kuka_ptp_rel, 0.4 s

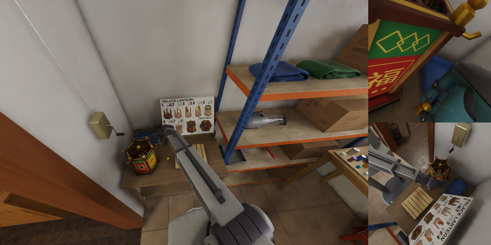R joints -23 79 122 30 -53 -54, 629 340 77, 0 1 -100, 44 90 1, 4, tips 15 39 121, 25 61 123, 6 54 121, -8 28 64, -17 31 56. Torso joints 697. Base. Camera 36 166 880, 71 -5 -70, -7 -100 0

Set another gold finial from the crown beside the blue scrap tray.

PTP_REL {A1 -0.41, A2 -4.21, A3 7.0, A4 0.30, A5 5.26, A6 0.69}
GRIP(0.0)
